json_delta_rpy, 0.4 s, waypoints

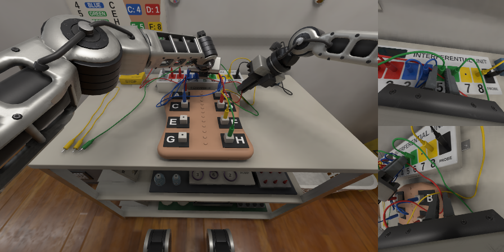R 581 -202 71, 36 44 -82, 13 -90 -42, 10. L 701 -68 78, 76 -12 -64, -16 -99 0, 18. Base. Head 0 46. Camera 121 0 345, 70 0 -72, 0 -100 0

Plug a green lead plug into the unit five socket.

{"right": {"position": {"x": -0.2, "y": 0.0, "z": 0.3}, "grip": 0.19}, "left": {"position": {"x": -0.3, "y": -0.3, "z": 0.9}, "grip": 0.23}}
